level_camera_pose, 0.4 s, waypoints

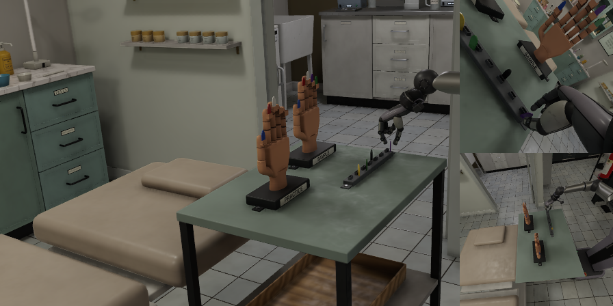R 424 561 1691, 0 100 0, -87 0 49, 7, tips 13 26 105, 13 54 105, 6 37 62, -8 34 55. Base. Camera 1468, -3 31 95, 100 8 0
R606640673500600500413500549007t500500500i500500500m500500500r500500500 B500500500

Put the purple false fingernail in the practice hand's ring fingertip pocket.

R606641673500600500413500549000t500508500i501492500r500500499
